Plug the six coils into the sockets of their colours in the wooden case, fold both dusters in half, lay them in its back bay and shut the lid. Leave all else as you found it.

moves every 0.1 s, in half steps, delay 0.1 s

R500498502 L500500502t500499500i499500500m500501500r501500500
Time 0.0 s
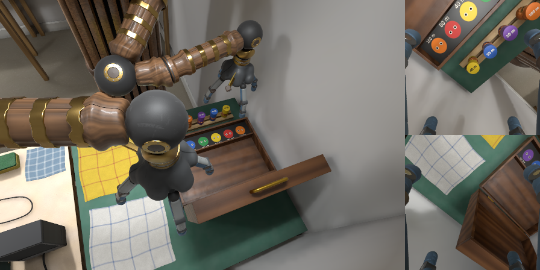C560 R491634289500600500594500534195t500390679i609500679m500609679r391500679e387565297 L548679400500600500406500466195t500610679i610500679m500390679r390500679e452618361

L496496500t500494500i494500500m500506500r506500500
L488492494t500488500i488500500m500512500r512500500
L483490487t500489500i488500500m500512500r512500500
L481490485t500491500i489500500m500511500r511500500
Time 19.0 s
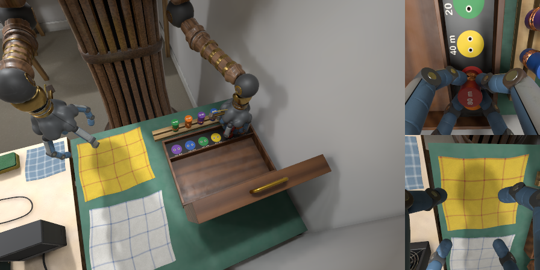C560 R409680343513599505590490458111t500435679i565500679m500566679r435500679e356630432 L552712377500600499411500545025t500520678i525500679m499476679r480500678e492635463

R500500502 Lt500501500i500500501m500501500r500500501
L498500502t500501500i501500500m500499500r499500500
Lt500501500i501500500m500499500r499500500
Lt500501499i501500499m500499499r499500499
L498498502t500504499i504500499m500497499r496500499
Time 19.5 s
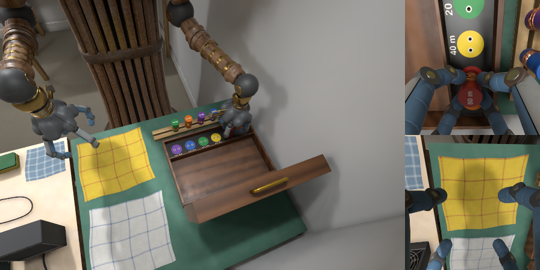C560 R409680343513599505590490458111t500435679i565500679m500566679r435500679e356630432 L552712377500600499411500545030t500523679i527500679m499473680r477500679e492635463

L498480502t500512500i511500499m501490499r488500499
L498456502t500513501i511500500m501487499r486500500
L492436512502498500500i507500500m501492500r490500501
L483428525m500497500
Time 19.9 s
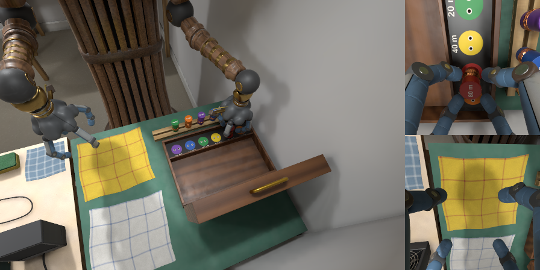C560 R409680343513599505590490458111t500435679i565500679m500566679r435500679e355630432 L551705378500600499410500545052t500535679i536500679m500463678r466500678e492635464

L466446547m500501501
L449474570500496502500
L441498580502494500500
L443510578502496500500
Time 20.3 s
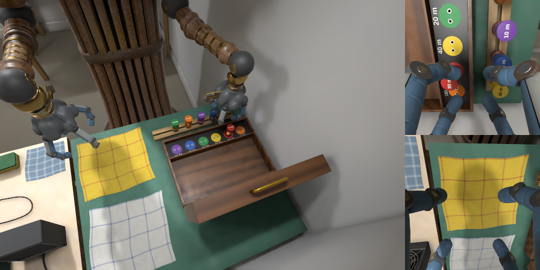C560 R409680343513599505590490458111t500435679i565500679m500566679r435500679e355630432 L542696389500600500409500542054t500537679i537500678m500463679r463500678e487633473

L458528556
L477544533500498502500
L491534514
hold
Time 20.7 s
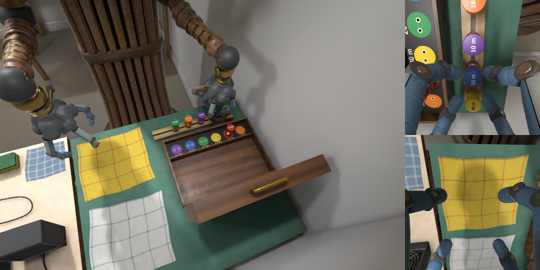C560 R409680344513599505590490458111t500435679i565500679m500566679r435500679e356630432 L534703399499600500409499541054t500537679i537500678m500463679r463500678e479628487

hold
L500500502
Lt500498500i499500500m500502500r501500500
L500514504500500498500t500495500i496500500m500505500r504500500
L502532504m500506500
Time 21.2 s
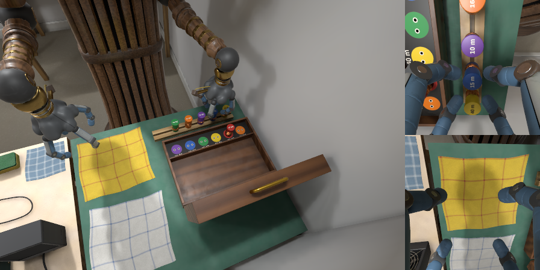C560 R409680344513599505590490458111t500435679i565500679m500566679r435500679e356630432 L534704399499600500409499541052t500536679i537500678m500464679r464500679e479628487

L500544504t500495500i496500500m500506500r504500500
L500546500t500495500i496500500m500506500r504500500
L500530500t500495500i496500500m500506499r504500500
L500510502t500495500i496500500m500506499r504500500
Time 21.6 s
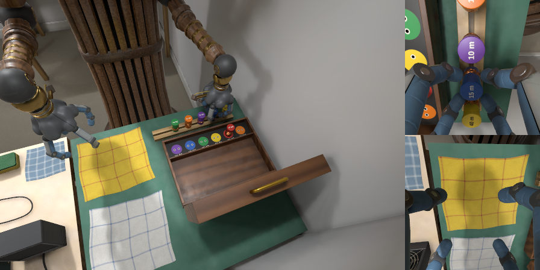C560 R409680344513599505590490458111t500435679i565500679m500566679r435500679e356630432 L535712399500600501409500541040t500530679i533500679m500470679r468500679e480629486

Lt500495500i496500500m500506500r504500500
Lt500495500i496500500r504500500
Lt500499500i496500500m501500500r505500500
Li495500500m500499499r505500500
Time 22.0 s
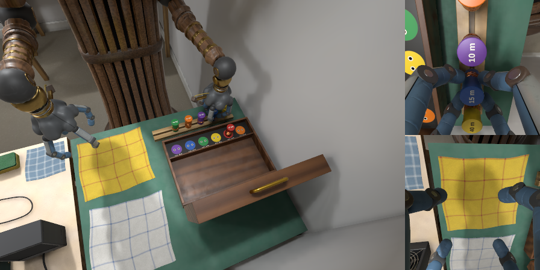C560 R409680344513599505590490458111t500435679i565500679m500566679r435500679e356630432 L535714399500600500409500541030t500525679i528500679m500475680r473500679e480629486

Lt500501499i498500500r505500500
Li501500500r505500500
Lt500489495i485500493m500515493r514500493
L500498502t500477488i469500481m500531482r529500481
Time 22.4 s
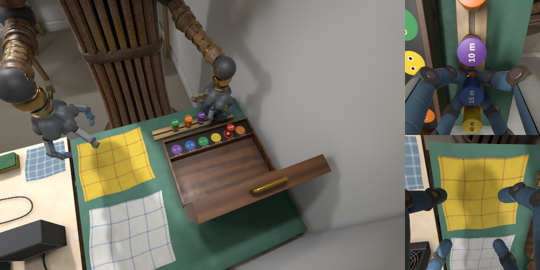C560 R409680344513599505590490458111t500435679i565500679m500566679r435500679e356630432 L535714399500600500409500541031t500526679i527500679m500474679r477500680e480628486

L500480502t500478488i467500480m500531481r530500480
L500454500t500476486i463501476m500534478r533500477
L498428500
L496412500t500473483i459501472m501538474r537500473
